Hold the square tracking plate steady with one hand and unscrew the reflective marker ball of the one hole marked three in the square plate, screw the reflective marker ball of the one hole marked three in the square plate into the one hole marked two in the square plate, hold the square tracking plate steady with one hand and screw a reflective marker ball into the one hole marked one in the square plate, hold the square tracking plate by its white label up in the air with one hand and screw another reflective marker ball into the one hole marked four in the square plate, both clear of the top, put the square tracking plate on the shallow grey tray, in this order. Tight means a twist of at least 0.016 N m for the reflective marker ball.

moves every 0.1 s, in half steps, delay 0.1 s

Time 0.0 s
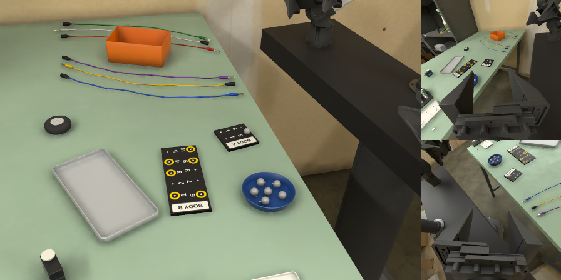C537 R559595498492556417418543537075 L583594403427522564567506574075

hold
L480512502478510510500
L450528506442528526500
L426542520410548544500
L412552530392562560500
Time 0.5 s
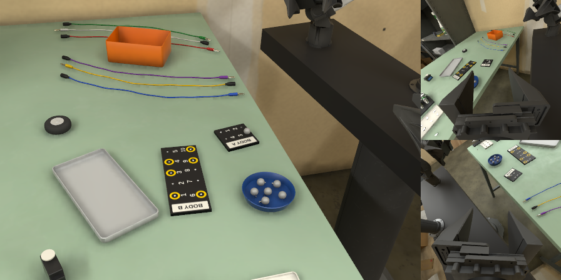C537 R559595498492556417418543537075 L580597406433527569574521564075

L408558532390570568500
L412564534394574570500
L420568534400576570500
L426568534406580570500
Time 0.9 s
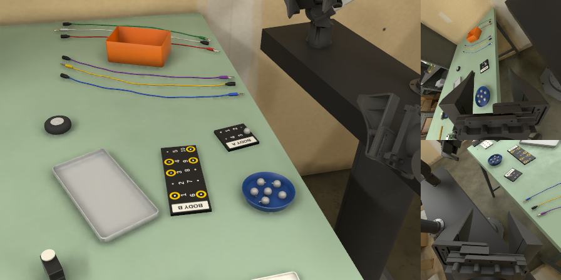C537 R559595498492556417418543537075 L568603413450542576577562516075

L428568534410584570500
L428566532416588570500
L428566532418590572500
L426570530422592572500
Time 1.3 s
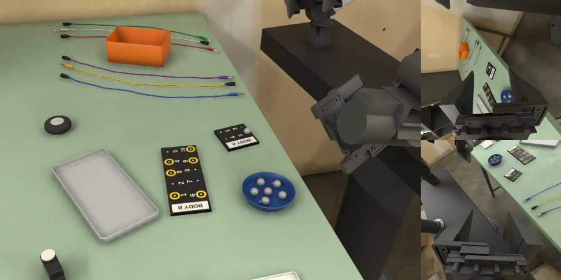C537 R559595498492556417418543537075 L556610419464556575547580462075

L426572530424596572500
L420568528428598574500
L414566528430600578500
L412564528432604580500
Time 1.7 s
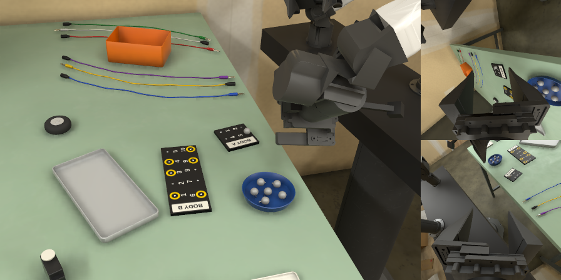C537 R559595498492556417418543537075 L544617427475569568494569428075

L410562528434606582500
L404560530436608582500
L398558532438606584500
L392556536442602584500
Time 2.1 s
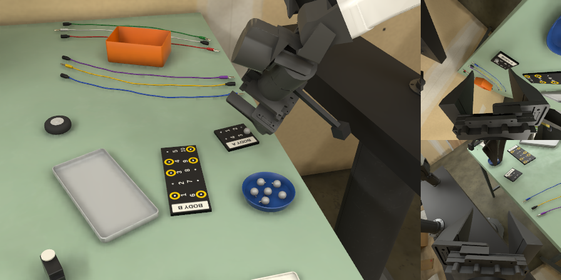C537 R559595498492556417418543537075 L532624434479577560437536431075

L398556536452588578500
L406556532464570566500
L434560522476544544500
L468564508488520520500
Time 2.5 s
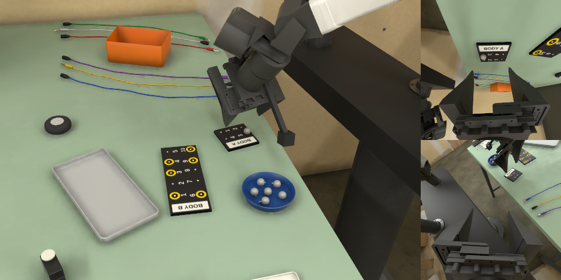C537 R559595498492556417418543537075 L522632440477581554410503457075

L488556500494506506500
L500542496
hold
hold
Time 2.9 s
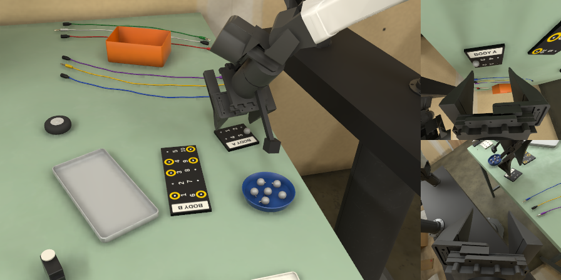C537 R559595498492556417418543537075 L520635440475581553408498461075

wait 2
L506528496498496494500
L510530492500500492500
L512532490502502488500
L512534490
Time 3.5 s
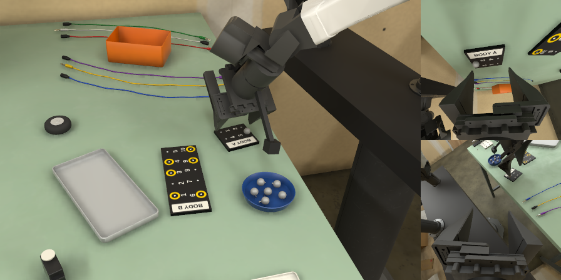C537 R559595498492556417418543537075 L520636440475581553408498460075

L514536490502502488500
L510528492502502490500
hold
L506516500
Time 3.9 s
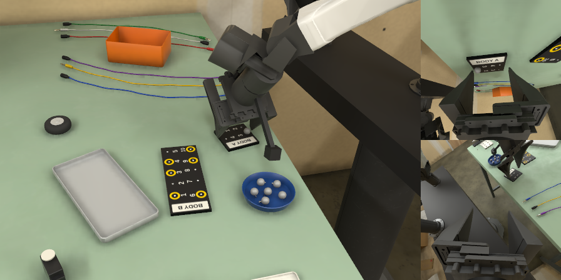C537 R559595498492556417418543537075 L521638439478582553408501460075

hold
L504516502
L508526508502504494500
L512536514504506494500
L514540516
L512538512
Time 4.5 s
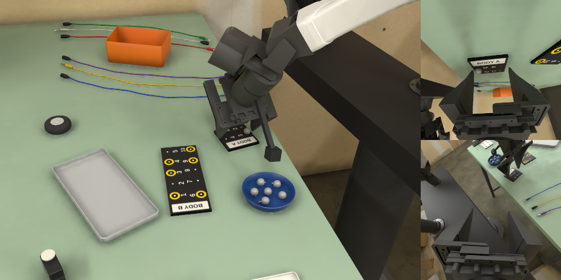C537 R559595498492556417418543537075 L522640439479582554408503461075

L510532510
hold
hold
L510526508502504496492
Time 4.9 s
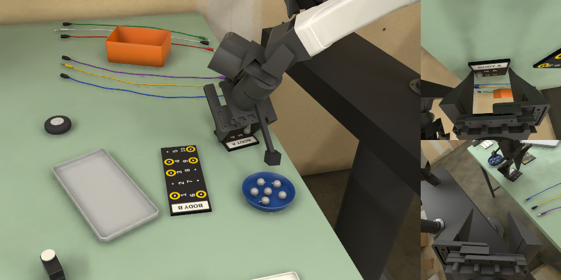C537 R559595498492556417418543537075 L522641440480581554408503461075

hold
hold
L510526508502504496492
hold
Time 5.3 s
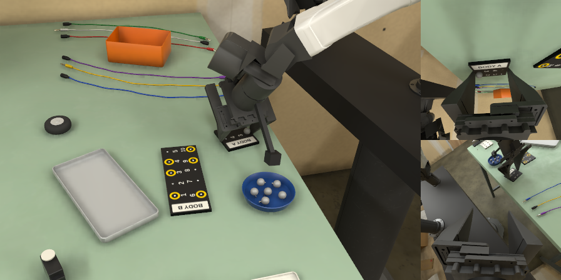C537 R559595498492556417418543537075 L522641440480581554408503461069

L510526508502504496492
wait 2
L510480500500490490500
R498500498502494508460 L512444494500472480500
R480496496516470538460 L518446488500442456500
R458494492532442574464 L520454484500414436500
R436494486542416602500 L514466486502388424500
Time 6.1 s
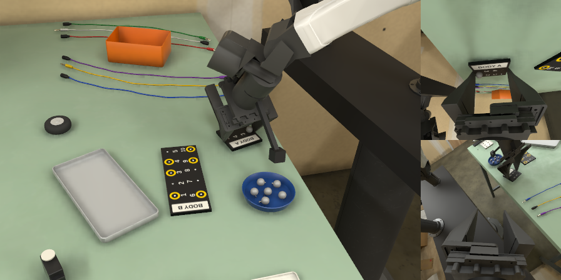C537 R559595497494557418414540533034 L524638439482583552414512451069

R414496482543404622500 L514486488502372414500
R400506472541402626500 L520508486502362406500
R392514460537402626500 L522512488502358406500
R388522444533404624500 L518504492500358412500
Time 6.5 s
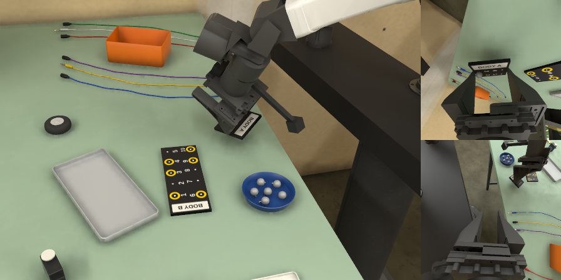C537 R550593492501570428402488487030 L522633438485588545465538414069

R380528427529404622500 L510494496498358420500
R376534411523406620500 L498488498496356426500
R378536397520406618500 L492488496496354430500
R382540386516410614500 L492480492496354434500
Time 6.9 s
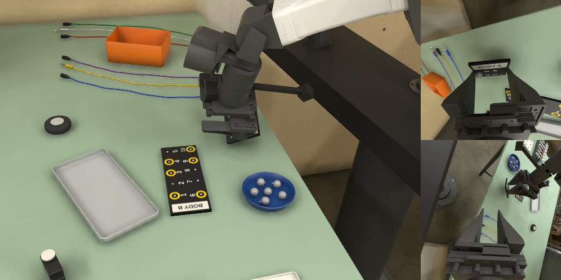C537 R538597482498576435428454448030 L523631438489592538525540412069

R393542376514416608500 L494470488494352438500
R405544372510424598500 L494468488492352442500
R419546372506434586500 L494466488490352444500
R434550384504452568500 L500464494488358450500
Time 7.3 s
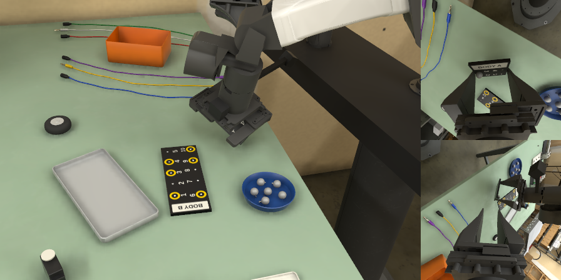C537 R527604464491577437479437425030 L523630437494595531581522446069

R448554400502468548500 L504462500488366456500
R464550426500486526500 L504464502488388466500
R472542448500498512500 L504466504490414476500
R480526468498504504500 L504470508
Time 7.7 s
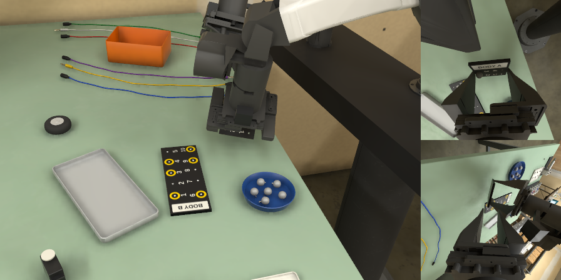C537 R523612451488577437504437423030 L524628437500597524600501498069

R484512478498504502500 L504474506496470494500
R486504484
hold
R490500486498502502500
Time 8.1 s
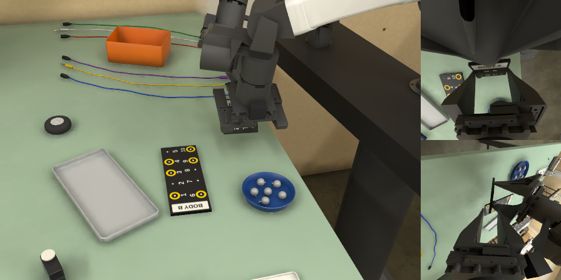C537 R522615449488577437504437422030 L524628438501598522599496514069

hold
hold
R492508472494502500496
R490518458492502498490
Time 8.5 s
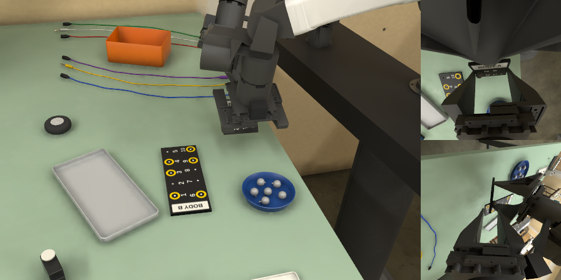C537 R522615449488577437503437422027 L524628438501598522599495515069

R488534448
R484542446496502500500
R486538454
R486528462498502502500
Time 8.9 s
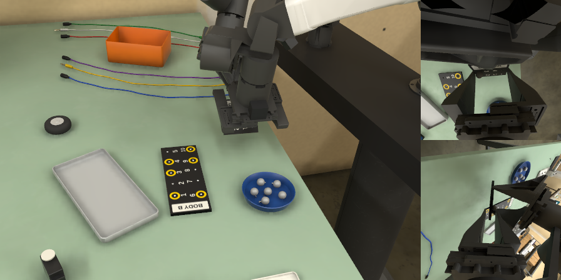C537 R522622444490577437502437422020 L524628438501598522599495515069

R484514472
hold
hold
hold
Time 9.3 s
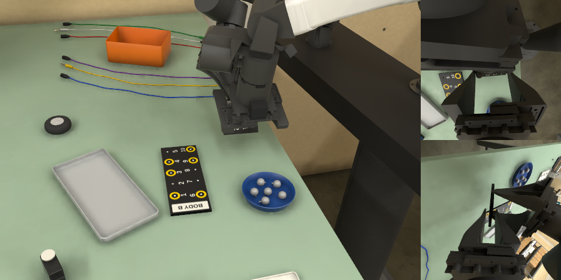C537 R522623442490577437502437423020 L524628438501598522599495515069

R488500488498502504480
hold
hold
hold
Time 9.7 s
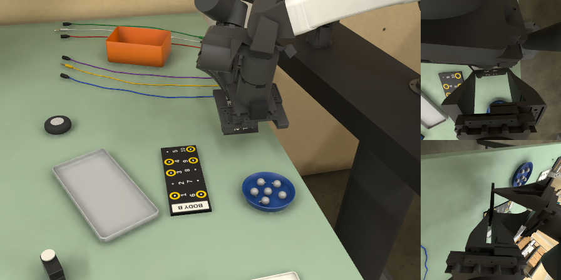C537 R521624442490577437503437423006 L524628437501598522599495515069

hold
hold
L502478504500500504510
hold
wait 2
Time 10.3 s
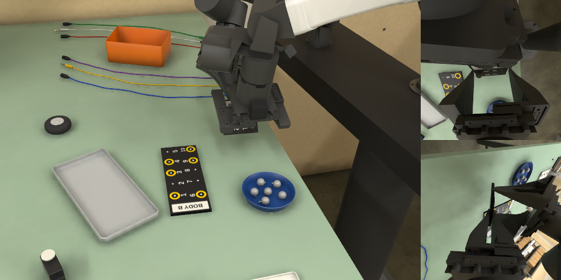C537 R521624442489577437503437423005 L524628437502598522599495515075

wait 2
R488500492498500502500 L504462486502508506500
R488500496496498504500 L504450468504520510500
R488500496496496504500 L508462460504544514500
R492500498496490502500 L506480462504572520500
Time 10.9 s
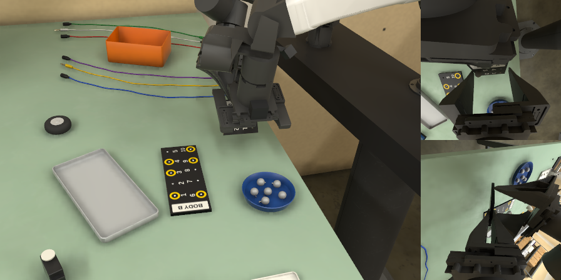C537 R521624443489577437503437423005 L525627434502598522600497507075

R504508512498464492500 L500490478504604534500
R516512526498432478500 L490500502502632546492
R514512530488414470500 L488514512500646550500
R512508532474406466500 L486526510496650550492
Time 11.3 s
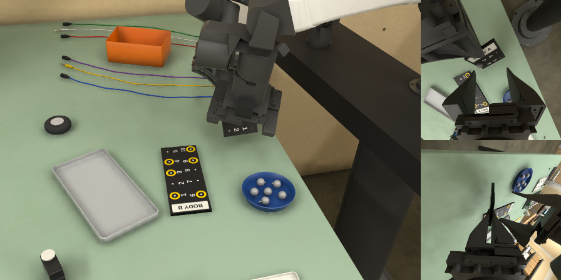C537 R519625443503577437515437424005 L523624432495597523592513464067

R514504530460412466500 L486530508492650550500
R510502526448422466500 L484526504488648550492
R502502520440438472500 L480522500484646552500
R492506512440454476500 L474518498482644556492
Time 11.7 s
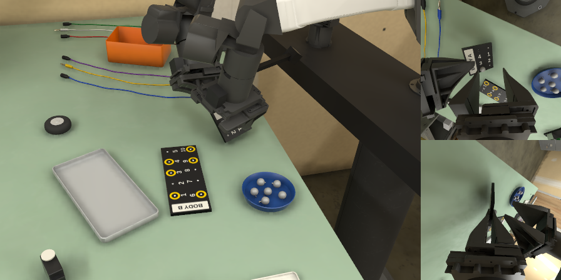C537 R515628446536565433531424443005 L522626433489596524548526416051

R490512508452472482500 L470502496478644560500
R490520504468484488500 L468488496474642564492
R498526502482492494500 L464482498472642564500
R504534502494498496500 L466478500470640566493
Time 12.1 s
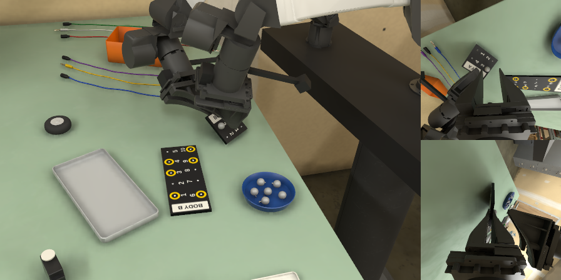C537 R513630447547549427531413461005 L520628434481595525484523404035

R504534502 L462472502468640568500
L458472504466640570500
L456474506464638570500
L454476508462636570500
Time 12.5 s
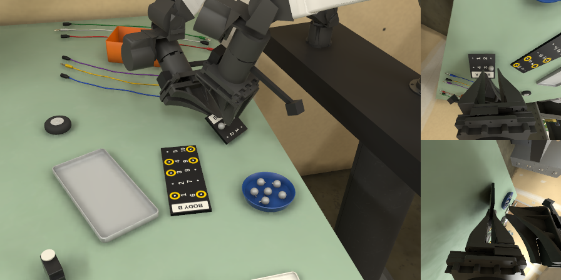C537 R513630447547548426530413462005 L518628435474592528428500431028

L456478510458636570500
L458476512456634572500
L458474514456634574500
L460470518454634574500
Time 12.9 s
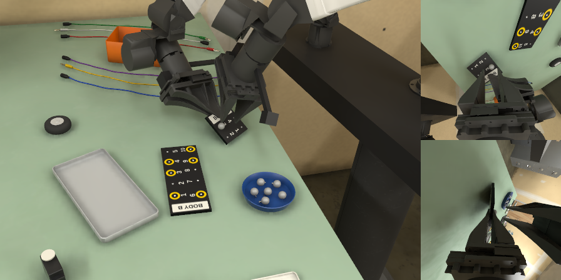C537 R513630447547548426530412462005 L517630435468590530405472485028

L462470522456632574500
L466470524460624570500
L476478514468598556500
L486484502478568540500
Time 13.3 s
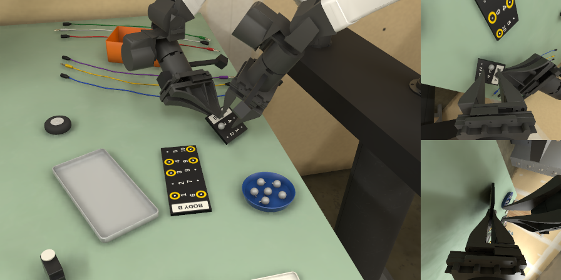C537 R513630447547548426530412462005 L516631436463587532423452542028

L488482498488542528500
hold
hold
hold
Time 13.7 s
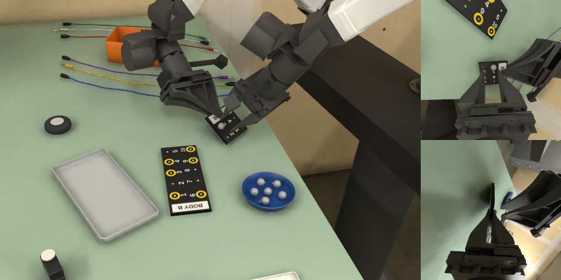C537 R513630447547548426530412462005 L516632435462587533434450556028

L480492520502514512496
L472514536502520512500
L472526540
L478538534502514506500
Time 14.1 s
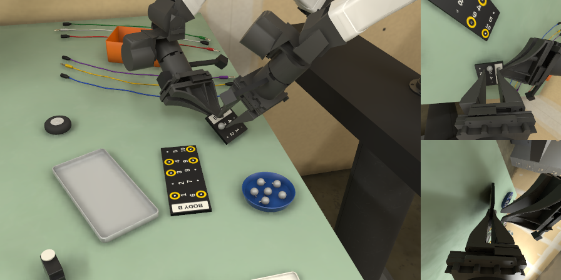C537 R513630447547548426530412462005 L514632438460585535439447560024

L484534526
L488516522502506502500
hold
hold
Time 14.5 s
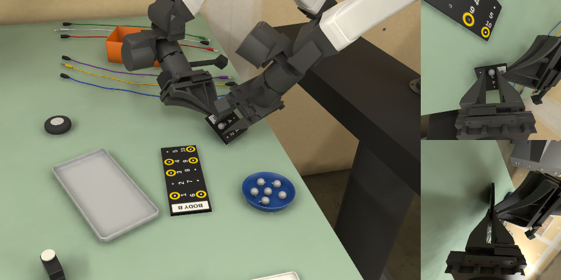C537 R513630447547548426530412462005 L514636439462585535440448561024

L492502512498506502497
L500508506496508498500
L502510506496508498497
L504512504498500494500
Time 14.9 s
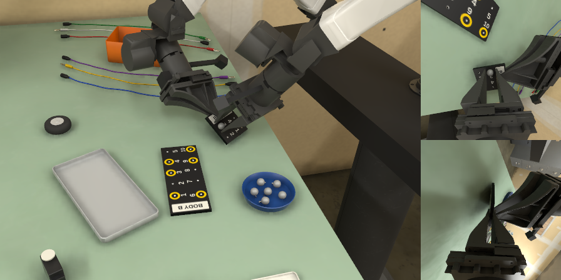C537 R513630447547548426530412462005 L513636439461585535441448562018

L510516498512466480497
L516520494528426464500
L520520496544388450497
L524520498554362438500
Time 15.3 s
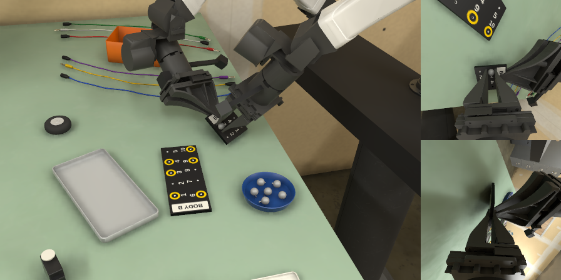C537 R513630447547548426530412462005 L514636439462586535426449544013

L526520498562346430497
L526520500568336426500
L524518502572332424500
L522514510574332424500
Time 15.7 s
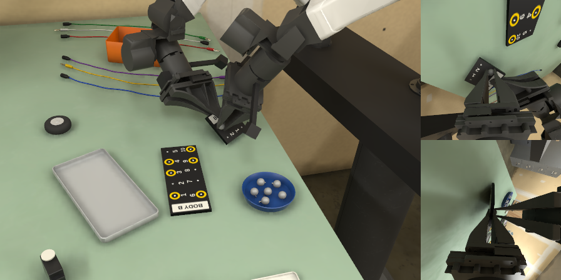C537 R513631447547548426530412462005 L514636438462586534409470473013

L518512514574334424500
L512510518576334426500
L506508520576334426500
L500508522576334428500
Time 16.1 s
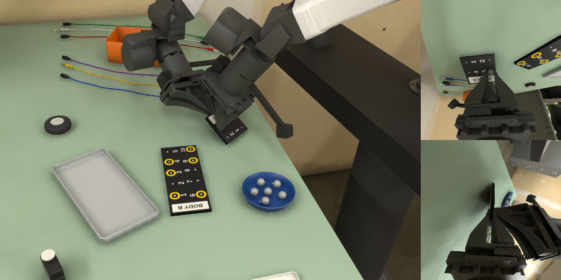C537 R513631447547548426530412462005 L514636438462586534458517411013

L496510520578336430500
L490508520578336432500
L480486518582338438500
L470466518584338444500
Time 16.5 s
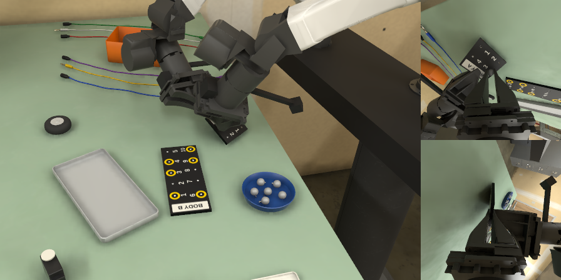C537 R513631447547548426530412462005 L514636439463586535534548419013

R504532504 L466460514584338444500
L464460508582338446500
L464462504580342446500
L468466502574352450500
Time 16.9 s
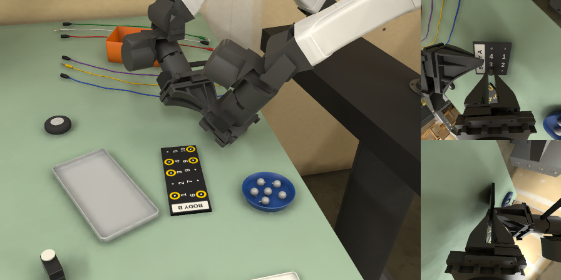C537 R513631447547548426530412462005 L514636439462586535583548472013

L478472506556384462500
L488476510538418476500
L492478508522450488500
hold
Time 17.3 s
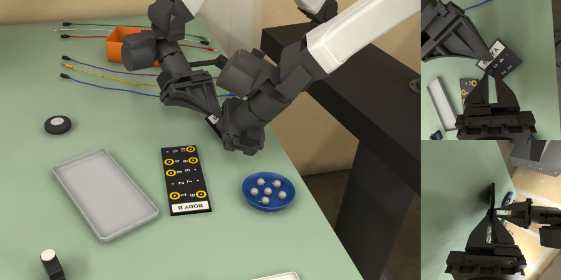C537 R513631447547548426530412462005 L514636440462586535592531523013

hold
L504500494482532512511
L516518484462578524500
L520522480446620538500
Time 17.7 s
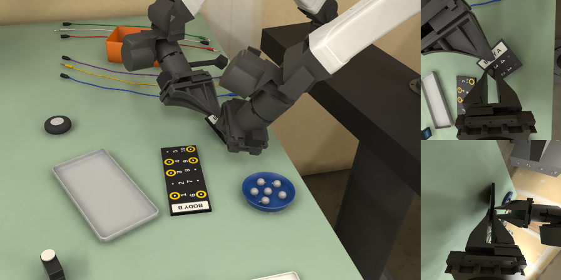C537 R513631447547548426530412462005 L515636440463586535593535511024

L518524480438644548500
L520528480432658554500
L526530486430664554500
L522528486428668556500
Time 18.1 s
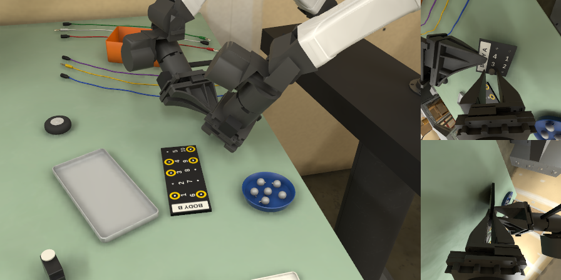C537 R513631447547548426530412462005 L514636439463586535571550451024

L512524486428668558500
L506520488428666560500
L502514486426664560500
L498500484426662564500
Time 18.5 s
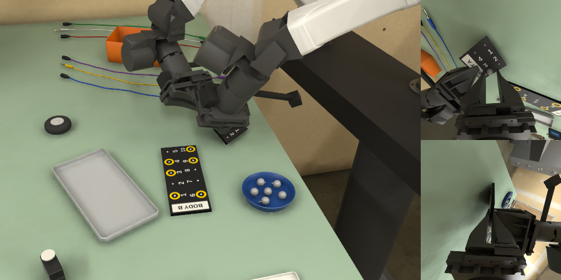C537 R513631447547548426529412463005 L514636439463586535503539408024

L492482484426662568500
L482472488426662572500
L472462494426660576500
L468458498426660578500
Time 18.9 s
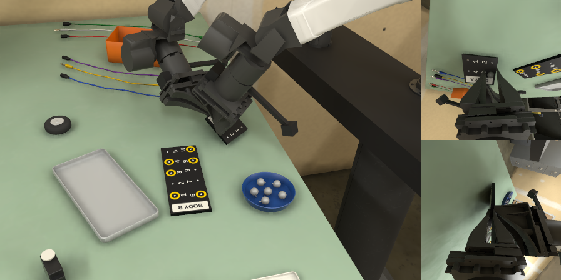C537 R513631447547547426529412463005 L515636438464587535433502425024

L464460502426660580500
L466464506426660580500
L470468506426660578500
L476470510428656574500
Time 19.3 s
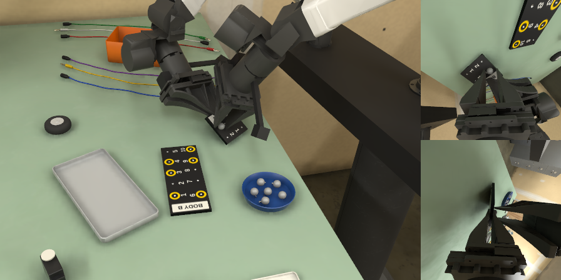C537 R513631447547547426529412463005 L514635438462586535408463491024

L478470510432646570497
L484472504450616556500
L490478498468580540497
L490486496482548524500
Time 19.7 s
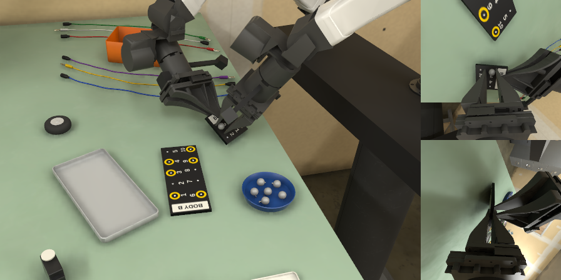C537 R513631447547547426529412463005 L514636438463586534430450551018

L496498496492522510497
L506508496508478488500
L520520494524434466497
L526522496538392450500
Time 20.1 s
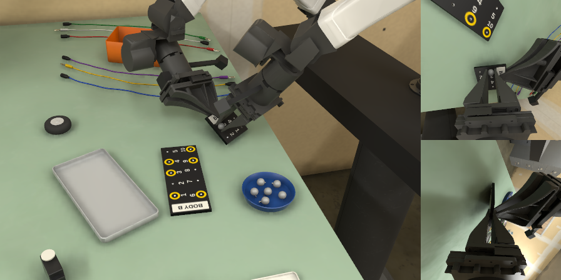C537 R513631447547547426529412463005 L513636438462586535432449552013

L530522496550364438497
L528522496560346430500
L528520496566336426500
L526518502570332424500
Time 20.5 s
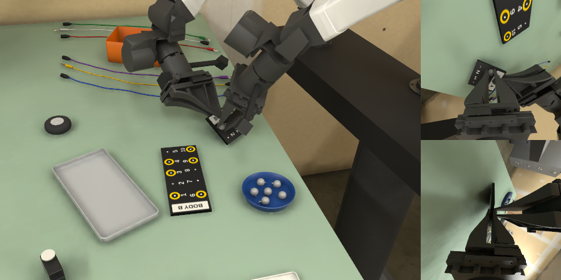C537 R513631447547547426529412463005 L514636438463586534407463491013

L524516508572332424500
L518512512572332424500
L512510516572334426500
L506508518572334426500
